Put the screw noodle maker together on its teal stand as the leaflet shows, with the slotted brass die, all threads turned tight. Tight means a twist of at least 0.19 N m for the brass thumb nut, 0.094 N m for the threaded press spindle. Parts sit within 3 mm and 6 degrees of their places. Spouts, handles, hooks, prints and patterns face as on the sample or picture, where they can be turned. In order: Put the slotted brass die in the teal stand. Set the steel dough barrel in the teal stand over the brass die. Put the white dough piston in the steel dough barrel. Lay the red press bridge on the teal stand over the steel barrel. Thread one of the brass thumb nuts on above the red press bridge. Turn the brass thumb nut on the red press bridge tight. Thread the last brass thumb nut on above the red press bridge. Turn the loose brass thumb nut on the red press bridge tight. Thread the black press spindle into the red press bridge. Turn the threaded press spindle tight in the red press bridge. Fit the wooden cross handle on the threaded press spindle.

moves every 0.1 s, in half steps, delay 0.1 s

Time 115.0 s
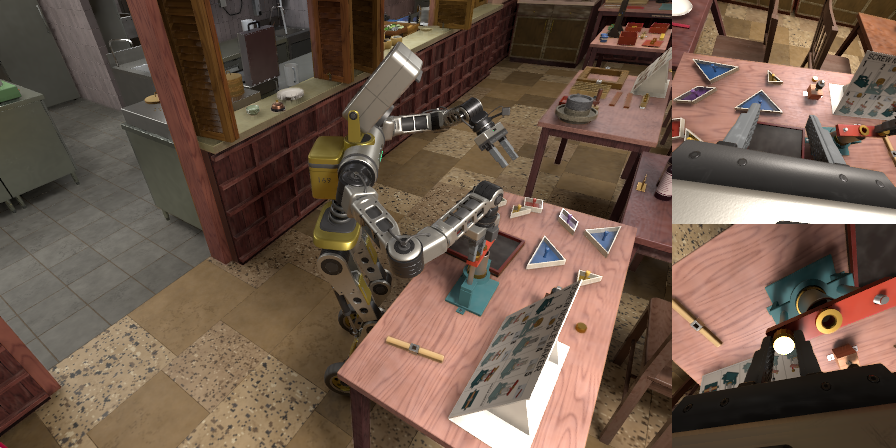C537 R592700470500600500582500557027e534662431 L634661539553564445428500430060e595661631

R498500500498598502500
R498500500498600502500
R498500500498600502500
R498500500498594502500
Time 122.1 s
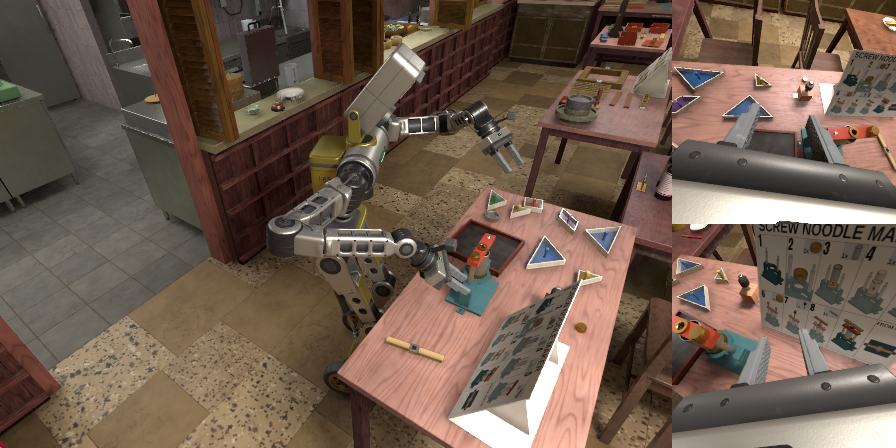C537 R570691429576564490487500401038e455646439 L634661522547564439421500439060e608661616

R498500500 L498500498 B512499429
R498500500 B512499427
B512499429
B512500432
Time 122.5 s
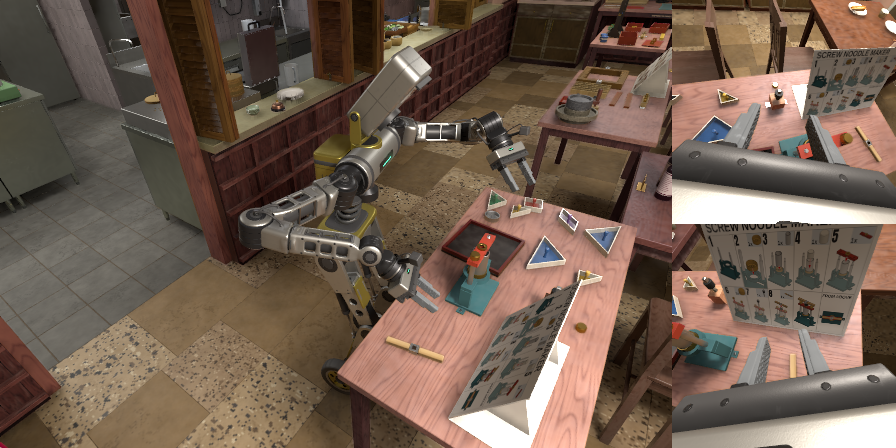C537 R546691416572564474466500406038e435646450 L629661493532564430409500458060e623661590

B511500439
B509499448
B506499460
R500500500 B504500473
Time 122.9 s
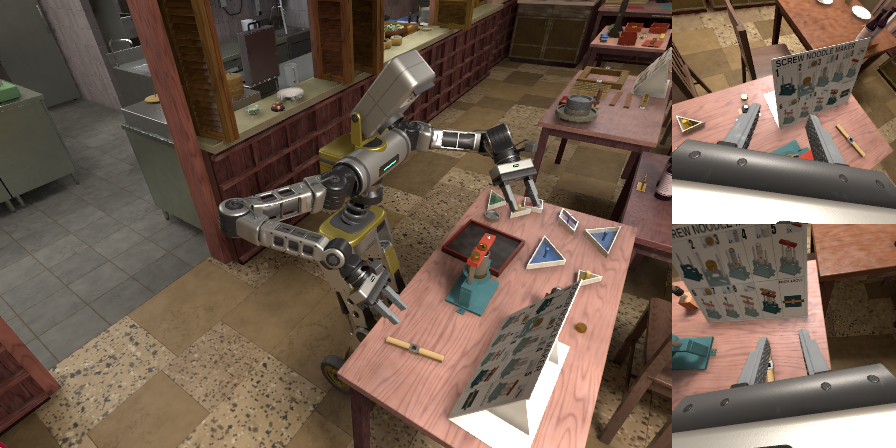C537 R525691409566564462450500413038e423646461 L620661470520564426403500474060e631661568

R502498500 B502500487
R506498501 L503500505 B501500493
B500500489
B500500478
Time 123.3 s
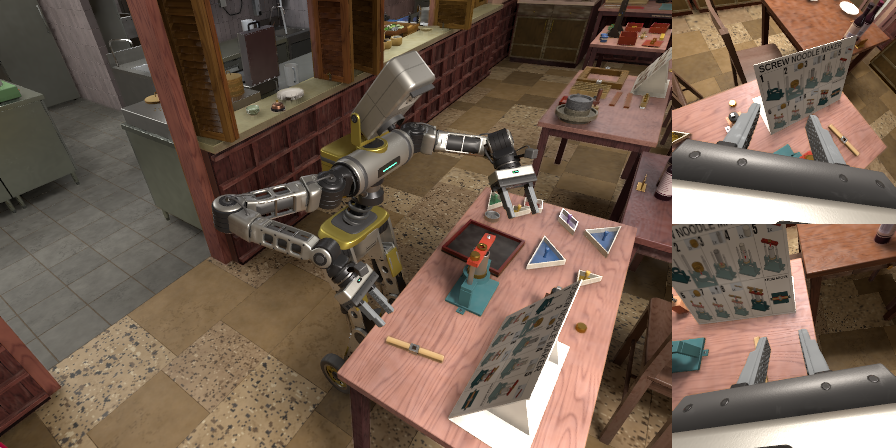C537 R520691408565564459446500416038e420646464 L617661465516564425402500479060e632661564

R496500499 L498500498 B500500467
B500500457
L498500498 B500500448
B500500441
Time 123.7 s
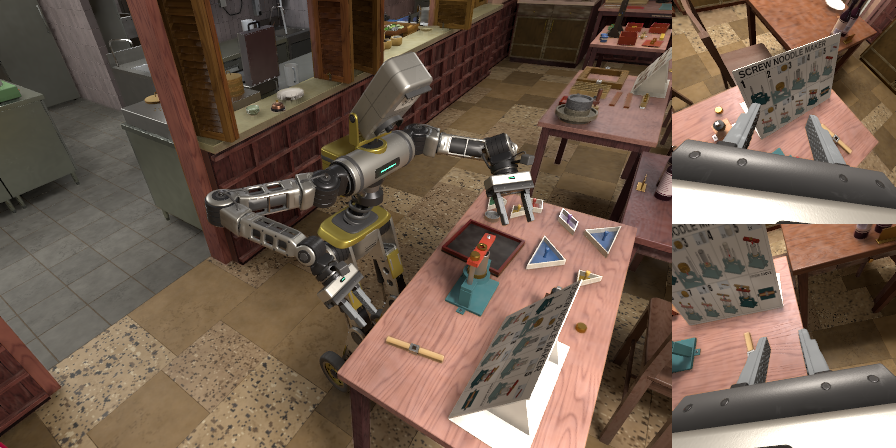C537 R504691408560564452437500422038e410646476 L607661454508564424401500490060e633661549

R498500502 B500500434
L498500500 B500500429
B500500425
R500502500 B500500422
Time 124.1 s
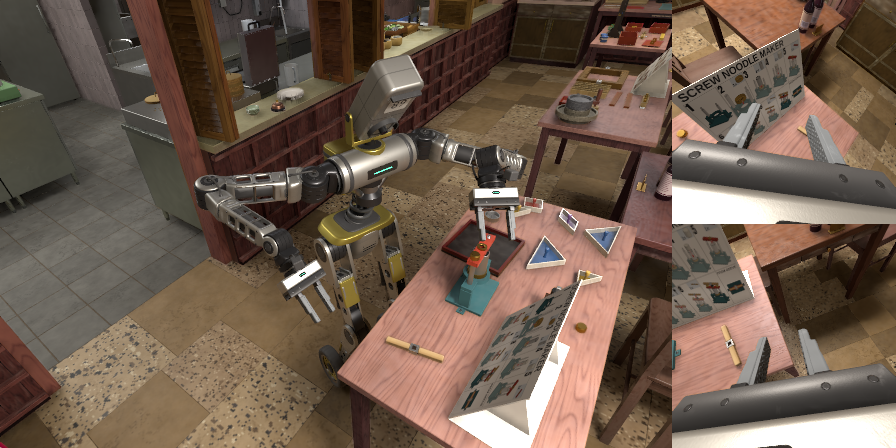C537 R475691413548564441423500437038e397646500 L585661437492564424401500510060e630661523

B500500421
B500500422
B500500425
B500500428
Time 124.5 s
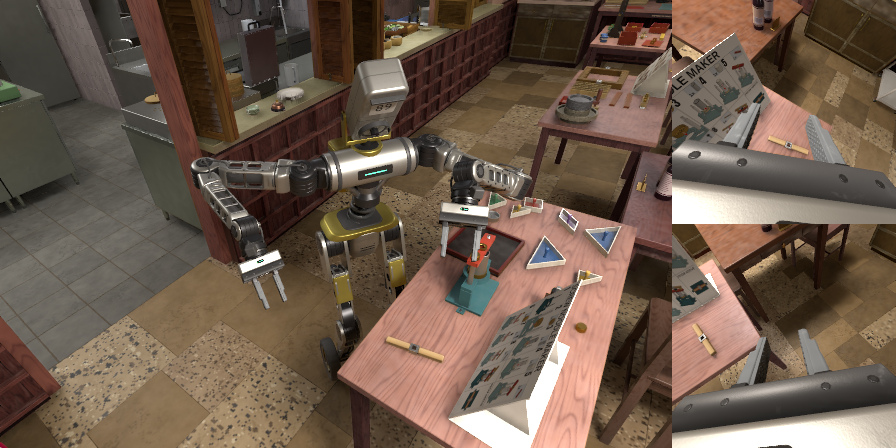C537 R443691426533564431410500457038e389646529 L556661423474564428406500534060e620661496

B500500433
B500500439
B500500446
L502500500 B500500455
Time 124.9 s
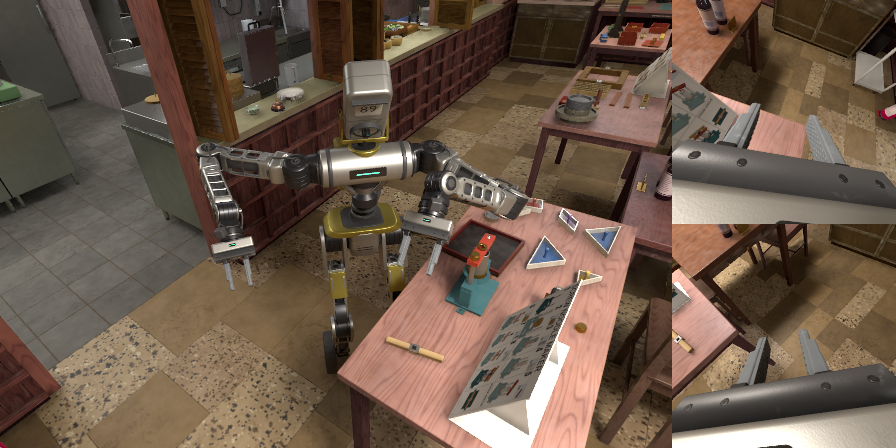C537 R418691444517564425403500478038e387646553 L528661417459564435415500553060e608661477

R500500498 B500500464
B500500474
R502500498 L502500500 B500500485
R502500498 L504500501
